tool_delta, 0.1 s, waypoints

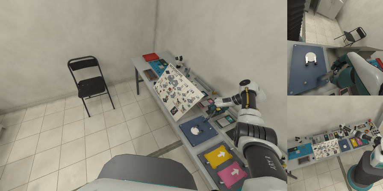R 481 616 378, 0 100 -1, -96 0 29, 16, tips 15 33 125, 24 63 125, 6 64 126, -10 41 65, -21 39 59. Base. Camera 783, 0 76 65, 100 0 0

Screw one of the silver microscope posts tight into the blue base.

R502500500500499530484t500505500i499500500m500499499r500500501l500500501 B500500500
